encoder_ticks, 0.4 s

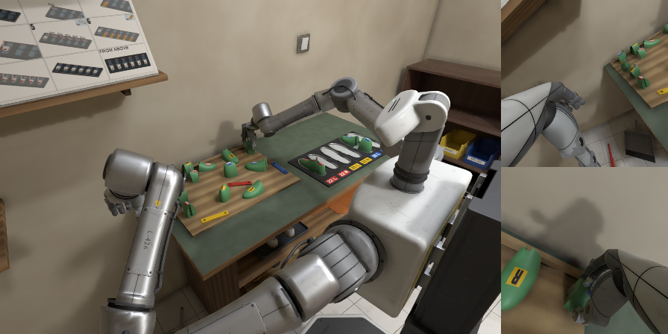R joints 94 50 -109 81 67 -50 85, 830 -269 50, 0 0 -100, 95 -33 0, 48, tips 13 19 134, 26 83 135, 7 83 135, -11 43 72. L joints 28 79 9 129 78 -97 44, 521 430 249, 0 0 -100, -100 0 0, 104, tips 9 10 133, 25 -112 135, 7 -113 135, -11 -113 131. Torso joints 587. Base. Camera -76 597 761, 60 -58 -56, -70 -71 -3
3117,2616,809,2967,2805,1474,3020,48,13,19,134,26,83,135,7,83,135,-11,43,72,2363,2950,2151,3520,2939,939,2552,104,9,10,133,25,-112,135,7,-113,135,-11,-113,131,587,0,0,2048

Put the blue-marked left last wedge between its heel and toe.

3117,2616,809,2967,2805,1474,3020,39,14,22,134,26,77,135,7,76,135,-11,43,72,2363,2950,2151,3520,2939,939,2552,104,9,10,133,25,-112,135,7,-113,135,-11,-113,131,587,0,0,2048
